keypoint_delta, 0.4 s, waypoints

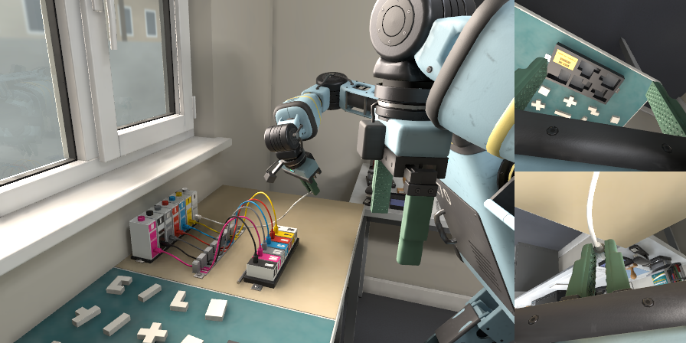R 164 389 1028, 47 81 35, -58 -1 82, 12. L 152 185 381, -1 100 0, -7 0 -100, 110. Base. Camera 526, 0 31 95, 100 -1 0

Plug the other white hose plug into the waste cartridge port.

R496487455453529463473529448 L500500500 B500500500
